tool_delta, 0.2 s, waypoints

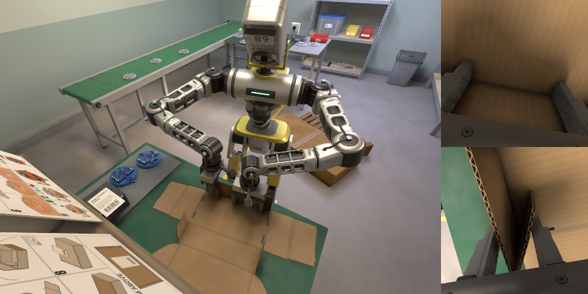R -46 686 540, -2 100 0, -37 -1 -93, 35. L 84 715 476, -1 100 -1, -93 0 37, 95. Base. Camera 730, -2 66 75, 100 3 0

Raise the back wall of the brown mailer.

R494508501501501500509 L499499510500500500501 B500500500
